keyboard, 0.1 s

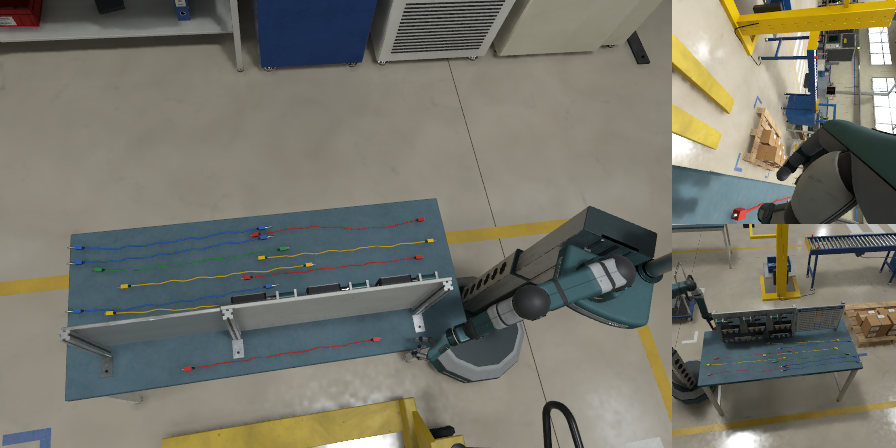R 497 1826 265, -66 69 30, -46 -6 -88, 17, tips 15 24 124, 15 69 125, 7 44 74. Base. Camera 2802, 10 92 37, 99 -11 0

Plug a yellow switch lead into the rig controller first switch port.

> a22 f4 s2 i2 q1 j1
